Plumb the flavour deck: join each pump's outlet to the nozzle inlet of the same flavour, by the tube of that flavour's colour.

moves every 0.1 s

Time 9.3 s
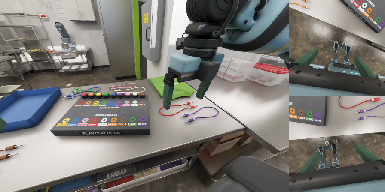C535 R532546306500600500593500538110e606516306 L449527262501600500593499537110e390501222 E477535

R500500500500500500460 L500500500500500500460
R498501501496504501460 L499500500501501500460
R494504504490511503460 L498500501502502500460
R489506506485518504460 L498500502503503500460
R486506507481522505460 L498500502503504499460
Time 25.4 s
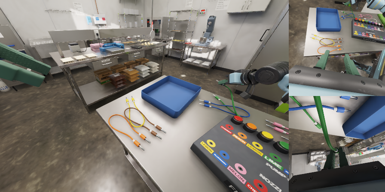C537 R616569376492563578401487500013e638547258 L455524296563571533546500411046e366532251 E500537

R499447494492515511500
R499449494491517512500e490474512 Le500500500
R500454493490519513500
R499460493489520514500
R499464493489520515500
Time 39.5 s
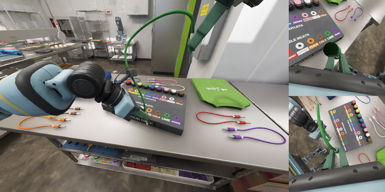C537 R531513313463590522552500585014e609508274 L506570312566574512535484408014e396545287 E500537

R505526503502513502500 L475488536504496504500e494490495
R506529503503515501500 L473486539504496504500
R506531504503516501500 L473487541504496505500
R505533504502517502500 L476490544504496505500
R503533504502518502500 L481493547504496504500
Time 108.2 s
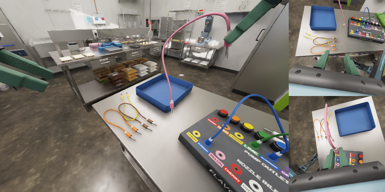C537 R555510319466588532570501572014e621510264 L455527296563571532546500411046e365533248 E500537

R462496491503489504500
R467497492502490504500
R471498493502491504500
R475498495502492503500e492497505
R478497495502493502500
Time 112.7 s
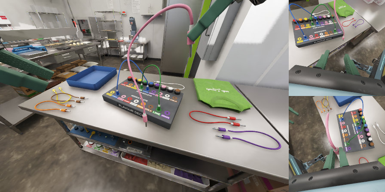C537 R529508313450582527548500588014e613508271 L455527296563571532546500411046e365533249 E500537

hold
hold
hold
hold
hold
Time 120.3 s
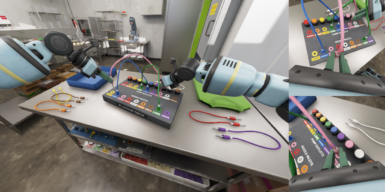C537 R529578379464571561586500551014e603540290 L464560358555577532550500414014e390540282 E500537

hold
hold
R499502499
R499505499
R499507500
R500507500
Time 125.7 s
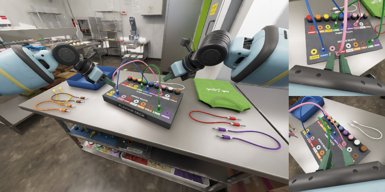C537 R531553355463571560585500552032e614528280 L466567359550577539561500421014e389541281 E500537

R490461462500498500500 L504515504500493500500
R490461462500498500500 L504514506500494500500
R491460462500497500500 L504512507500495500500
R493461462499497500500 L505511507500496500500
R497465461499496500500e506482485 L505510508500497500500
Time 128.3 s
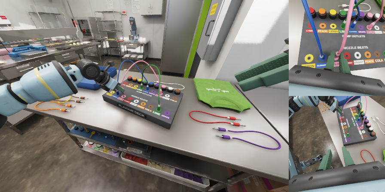C537 R554527297439571534548500588032e643531244 L473583370545577545571500430014e398548288 E500537

L500508500
L500507500e499500499
L500504500
L500501500
hold
hold
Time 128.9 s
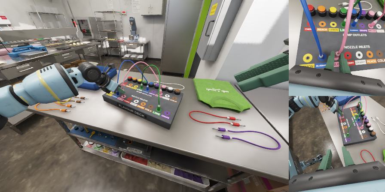C537 R554527297439571534548500588032e643532245 L473586371545577545571500430014e398549288 E500537

L500506500
L500512500
L500517500
L500522500
R500501502 L500523500
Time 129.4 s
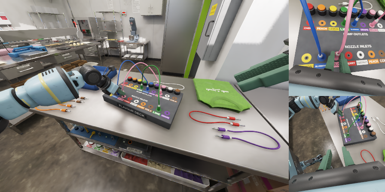C537 R554527297439571534548500588032e643532245 L473589371546576546571500430014e397551288 E500537

L499527500
L499530500
L499532500
hold
L499528500
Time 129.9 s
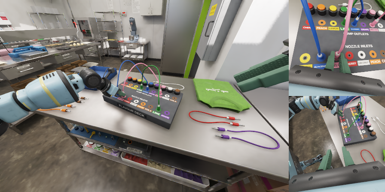C537 R554528297439571534548500588032e643532245 L473591371547574548571500430014e396553288 E500537

hold
hold
L499528499
L498531499
L498531499
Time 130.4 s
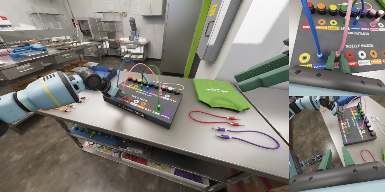C537 R554527297439571534548500588032e643532245 L473592372547574548571500430015e396554288 E500537

hold
hold
L499520499
L499512499e505495504
Re500498498 L499505499
L499500499
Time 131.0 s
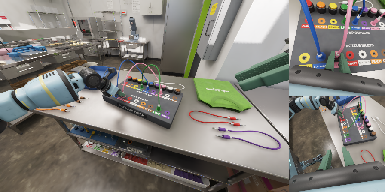C537 R554527297439572534548500588032e643531244 L473591370546576546571500429015e396551287 E500537

L499499499
hold
hold
L499499499499500501518
hold
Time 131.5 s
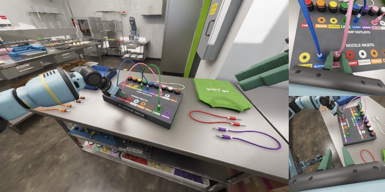C537 R554527297439571534548500588032e643531244 L473591370545577545571500429027e397551287 E500537

hold
L500500500500500500500
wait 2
L497494497
L491483491
L485471486
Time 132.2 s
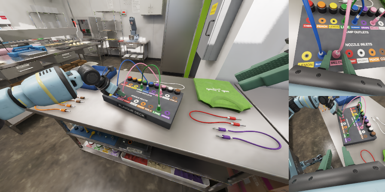C537 R554527297439571534548500588032e643531244 L471587368545577545571500429032e395549286 E500537

L482464482
L480459479
L480458477
L482457473500501500500e480482481
L486460468500503499500e480484479
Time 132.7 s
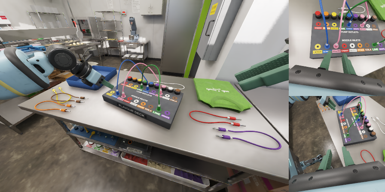C537 R554527297439571534548500588032e643531244 L461565357545577545571500429032e384540277 E500537

L490464462500504499500e481486478
L494468457501506499500
L497472454501507498500
L498473453501507498500
L499473453501508498500
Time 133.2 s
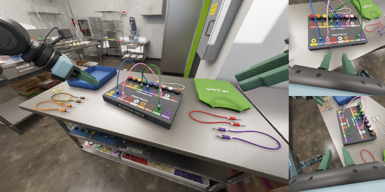C537 R554527297439571534548500588032e643531244 L457548333551575542563500422032e374536265 E500537

L499473453501508498500e488493479
L499473453501508498500e488491477
L499473453500507498500e490494480
L499475457500507498500e492496483
L500479463501506499500
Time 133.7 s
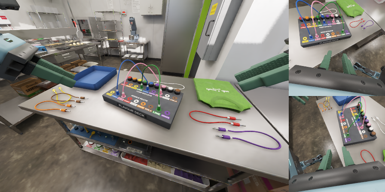C537 R554527297439571534548500588032e643531244 L456535311558573536553500415032e367533253 E500537

L500482470501505499500
L500486476500504499500
L499491484500503499500
hold
hold
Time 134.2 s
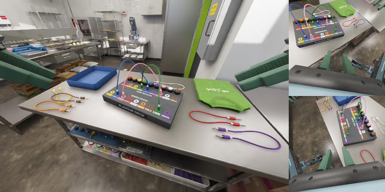C537 R554527297439571534548500588032e643531244 L455527297562571533547500412032e365532249 E500537

hold
hold
R506503502497507496504
R512505504494516492500
R516507505491522490500 L500500500
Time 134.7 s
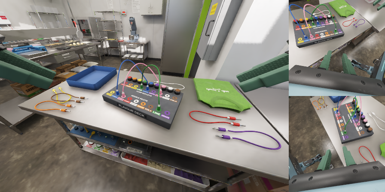C537 R556528298447576537558501582036e642529245 L455527297562571533547500412032e365532249 E500537

R518509504489526488500e491489514
R520509504487529488500e489487516
R521509504486530489500e488485514
R520509503485530491500e489486512
R520509502483530493500e489488512
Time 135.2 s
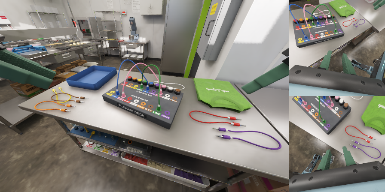C537 R567533300483593534591502541036e636522252 L455527297562571533547500412032e366532249 E500537

R519509501482529495500e490490511
R518509500482529496500
R517509500482530498500
R516510500482530500500
R516514500483530503500
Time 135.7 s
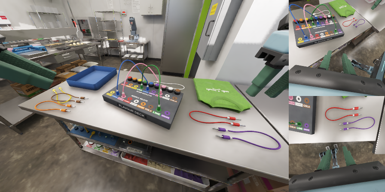C537 R576538300499600507600502490036e633520257 L455527298562571533547500412032e366532249 E500537

R515518500483530505500
R515525501483529507500e509514494
R515530502484529509500e512517490
R514533502486530510500
R513535503487530511500
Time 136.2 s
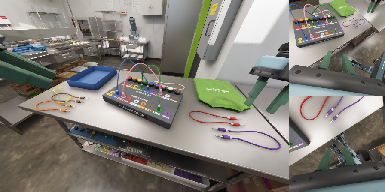C537 R585552301479595478575502434036e638528253 L455527297562571533547500412032e366532249 E500537

R513535504489529513500
R513534505490529515500
R513534506492530516500
R513535507494530517500
R511536507496529517500
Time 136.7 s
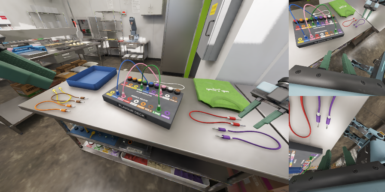C537 R592571304441579485527502404036e646542239 L455527297562571533547500412032e365532249 E500537

R509538507497528516500
R505537506499523513500
R502533504500519511500
R500527503500514509500
R500521502500510506500
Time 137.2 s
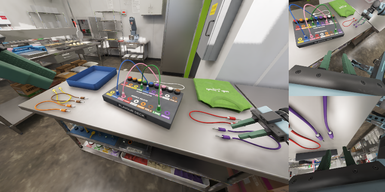C537 R595590307422562510487500401036e649549225 L455527298562571533547500412032e366532249 E500537

R500511501501506503500
hold
R500500500
hold
R500502501
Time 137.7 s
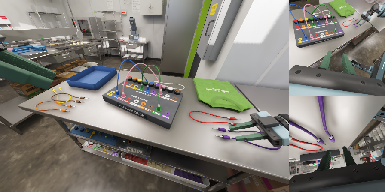C537 R595593308421560515482501402036e650550223 L455527298562571533547500412032e366532249 E500537

R500510503500499501500
R499518505500499502500
R499520505500500502500
R499518504500500502500
R500515502
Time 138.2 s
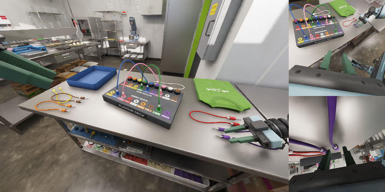C537 R594602310419557514482500402036e649551227 L455527297562571533547500412032e366532249 E500537

R500512501
R500506500
hold
hold
R500504499499500499464
hold
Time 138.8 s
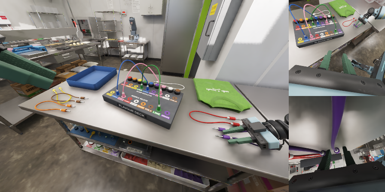C537 R595603310419557515482500402030e649551228 L455527298562571533547500412032e366532249 E500537

hold
hold
hold
hold
R499491499 L500500500500500500514
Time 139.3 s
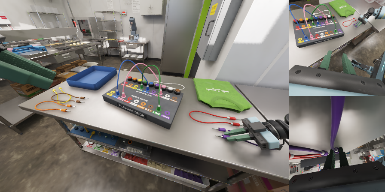C537 R595603310419557515482500402014e649551228 L455527298562571533547500412034e366532249 E500537

R499477499499498499500
R498462500500494497500
R496456499500490495500
R494459497500483492500e496488519 Le501500500
R494464496500478489500e494484529
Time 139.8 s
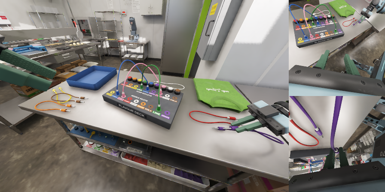C537 R593583309424565499502501400014e648548231 L455527297562571533547500412046e365532249 E500537

R494467496501475488500
R494471496502475488500
R494472497503475489500
R494471498504475489500
R495471498506475489500
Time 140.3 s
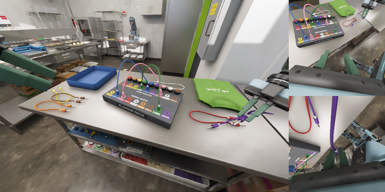C537 R589567307448581473548501412014e643539248 L455527297562571533547500412046e365532249 E500537

R495471498507475489500e485478523
R494471499507475490500e484477521
R494471500508475491500e484478519
R493472501509475493500
R493472501510475493500e485478512
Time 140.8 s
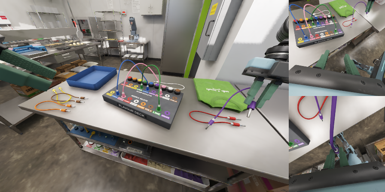C537 R586553306475592469580501440014e635528258 L455527297562571533547500412046e366532249 E500537

R492472501510475494500e485472506
R491471502511475495500e486469501
R490471502512475496500e487470498
R490472503512475497500e489476497
R490472503512476498500e490480497
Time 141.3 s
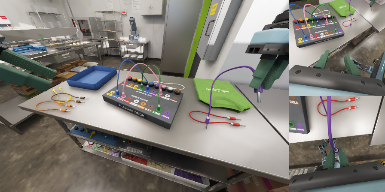C537 R581535307497599485599501488014e627513260 L455527297562571533547500412046e366532249 E500537

R490471503512475500500e492484497
R489471503513475501500e494488497
R487471503513475502500e495490498
R483472504512475503500e494491499
R477475504511476504500
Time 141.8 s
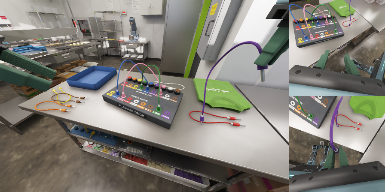C537 R573520309497600507594501535014e623506258 L455527297562571533547500412046e365532249 E500537

R468480505511476505500
R459484506511477506500
R455488506509479506500e486493509
R455491505508481506500
R458492504507483506500
